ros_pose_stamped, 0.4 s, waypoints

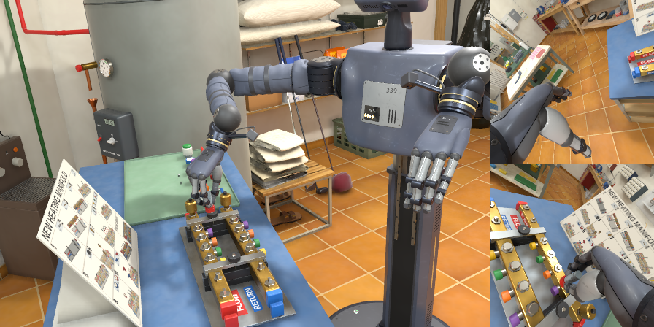R 548 -249 142, 4 1 -100, 100 7 4, 8, tips 14 36 124, 24 59 125, 6 59 125, -10 42 56, -22 42 51. L 500 300 307, 0 0 -100, -100 0 0, 96, tips 15 12 123, 21 -106 124, 4 -106 125, -13 -107 122, -28 -104 102. Base. Camera 1231 609 682, -64 -67 -38, -70 71 -8
right_pose: {position: {x: 0.5483, y: -0.2489, z: 0.1425}, orientation: {x: 0.681, y: 0.732, z: 0.016, w: 0.012}}
right_gripper: {position: 0.0083}
right_thumb: {thumb_x: 0.0145, thumb_y: 0.0356, thumb_z: 0.1241}
right_index: {index_x: 0.0239, index_y: 0.0588, index_z: 0.1251}
right_middle: {middle_x: 0.0056, middle_y: 0.0590, middle_z: 0.1245}
right_ring: {ring_x: -0.0101, ring_y: 0.0423, ring_z: 0.0559}
right_little: {little_x: -0.0220, little_y: 0.0424, little_z: 0.0509}
left_pose: {position: {x: 0.5001, y: 0.2998, z: 0.3070}, orientation: {x: -0.707, y: 0.707, z: 0.000, w: 0.001}}
left_gripper: {position: 0.0960}
left_thumb: {thumb_x: 0.0151, thumb_y: 0.0120, thumb_z: 0.1231}
left_index: {index_x: 0.0211, index_y: -0.1057, index_z: 0.1242}
left_middle: {middle_x: 0.0040, middle_y: -0.1062, middle_z: 0.1253}
left_ring: {ring_x: -0.0125, ring_y: -0.1069, ring_z: 0.1215}
left_little: {little_x: -0.0281, little_y: -0.1044, little_z: 0.1022}
base: {forward: 0.0000, left: 0.0000, turn_left: 0.000}

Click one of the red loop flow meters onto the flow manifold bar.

right_pose: {position: {x: 0.6173, y: -0.1797, z: 0.1362}, orientation: {x: 0.694, y: 0.719, z: 0.015, w: 0.016}}
right_gripper: {position: 0.0000}
right_thumb: {thumb_x: 0.0169, thumb_y: 0.0512, thumb_z: 0.1187}
right_index: {index_x: 0.0223, index_y: 0.0512, index_z: 0.1223}
right_middle: {middle_x: 0.0055, middle_y: 0.0523, middle_z: 0.1216}
right_ring: {ring_x: -0.0102, ring_y: 0.0425, ring_z: 0.0558}
right_little: {little_x: -0.0213, little_y: 0.0415, little_z: 0.0516}
left_pose: {position: {x: 0.5001, y: 0.2999, z: 0.3070}, orientation: {x: -0.707, y: 0.707, z: 0.000, w: 0.000}}
